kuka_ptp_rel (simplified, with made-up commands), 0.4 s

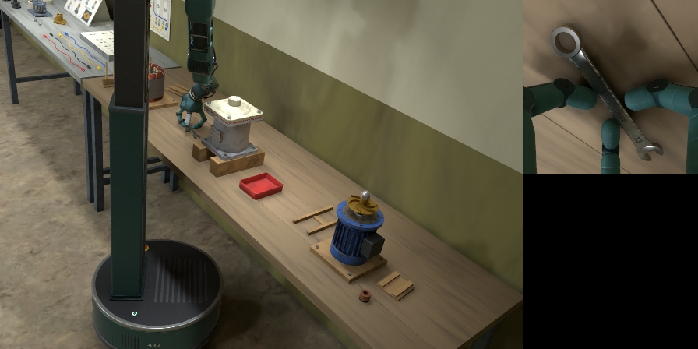R joints -78 15 45 50 -51 91, 86 368 -2, -5 -2 -100, 75 -66 -2, 30, tips 0 -23 137, 20 12 135, -20 11 137. Torso joints 833. Base. Camera 43 -1619 986, 16 85 -51, 98 -11 13

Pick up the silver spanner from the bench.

PTP_REL {A1 0.01, A2 -0.04, A3 0.08, A4 -0.01, A5 -0.03, A6 0.01}
GRIP(18.2)
SET_thumb({thumb_x 0.0, thumb_y 2.0, thumb_z 0.0})
SET_index({index_x -2.3, index_y -1.3, index_z 0.0})
SET_middle({middle_x 4.0, middle_y -2.3, middle_z 0.1})
